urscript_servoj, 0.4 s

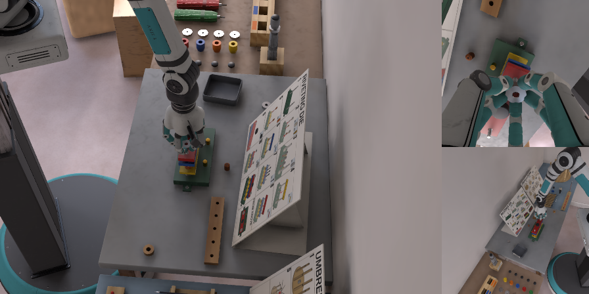R joints 40 45 117 0 19 -166, 400 -283 154, 0 0 -100, -59 81 1, 21, tips 0 -19 146, 18 -5 147, 11 15 146, -10 15 146, -17 -6 146. Torso joints 885. Base. Camera 191 -1216 1346, 19 59 -79, 95 -31 0
servoj([0.6952, 0.7775, 2.0369, -0.0016, 0.3314, -2.8900])
rq_move(221)
set_thumb([0.000, -0.019, 0.146])
set_index([0.018, -0.005, 0.147])
set_middle([0.011, 0.015, 0.146])
set_ring([-0.010, 0.015, 0.146])
set_little([-0.017, -0.006, 0.146])
set_torso([0.885])
set_base([0.000, 0.000, 0.0000])

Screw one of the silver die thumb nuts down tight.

servoj([0.6925, 0.7862, 2.0334, -0.0029, 0.3255, -2.8864])
rq_move(245)
set_thumb([0.000, -0.002, 0.137])
set_index([-0.005, 0.002, 0.132])
set_middle([0.001, -0.004, 0.133])
set_ring([0.001, -0.004, 0.133])
set_little([0.002, 0.003, 0.134])
set_base([0.000, 0.000, 0.0001])
